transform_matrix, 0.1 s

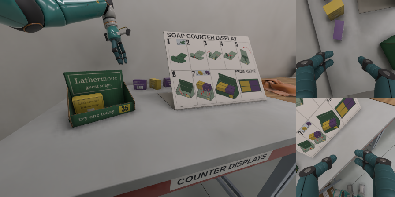R 480 -148 133, 55 33 -77, 11 -94 -33, 42, tips 0 -30 146, 12 29 147, -12 29 147. L 577 454 159, 11 -19 -98, -86 -51 0, 57, tips 0 38 146, 12 -36 147, -12 -37 146. Base. Head 32 21. Camera 182 49 156, 80 49 -35, 52 -85 0
right matrix: 0.828 0.107 0.551 0.480 -0.101 -0.938 0.333 -0.148 0.552 -0.331 -0.765 0.133; gripper: 0.042; thumb: 0.000 -0.030 0.146; index: 0.012 0.029 0.147; middle: -0.012 0.029 0.147
left matrix: 0.494 -0.862 0.111 0.577 -0.842 -0.506 -0.188 0.454 0.219 0.000 -0.976 0.159; gripper: 0.057; thumb: 0.000 0.038 0.146; index: 0.012 -0.036 0.147; middle: -0.012 -0.037 0.146
base: 0.000 0.000 0.000
head: 0.551 0.359

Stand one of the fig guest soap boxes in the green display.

right matrix: 0.828 0.106 0.550 0.480 -0.100 -0.938 0.332 -0.148 0.551 -0.330 -0.766 0.133; middle: -0.012 0.029 0.146
left matrix: 0.494 -0.862 0.113 0.577 -0.841 -0.507 -0.189 0.454 0.220 -0.002 -0.976 0.159; gripper: 0.058; index: 0.012 -0.037 0.147; middle: -0.012 -0.037 0.147
base: 0.007 0.006 -0.077
